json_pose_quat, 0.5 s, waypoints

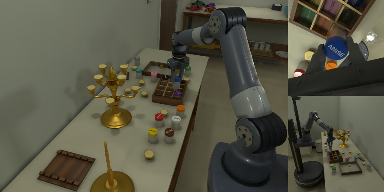R 388 -443 152, 0 1 -100, -70 -72 0, 41. Base. Camera 263 566 729, 24 -79 -57, -96 -29 0
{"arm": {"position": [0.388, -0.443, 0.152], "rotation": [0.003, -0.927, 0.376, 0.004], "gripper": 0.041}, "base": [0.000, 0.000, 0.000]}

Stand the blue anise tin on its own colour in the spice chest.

{"arm": {"position": [0.374, -0.538, 0.143], "rotation": [0.000, -0.923, 0.384, 0.004], "gripper": 0.032}}
